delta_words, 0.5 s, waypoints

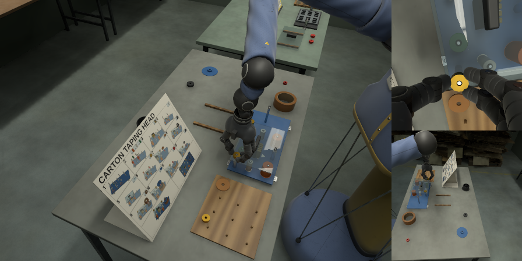R 155 804 647, 0 100 0, 80 0 -60, 16, tips 0 -19 177, 15 19 178, -15 19 177. Base. Camera 903, 0 73 69, 100 0 0

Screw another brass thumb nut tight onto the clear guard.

R right 3 cw 53 close 14t500514495i500491497m500490497 B500500500
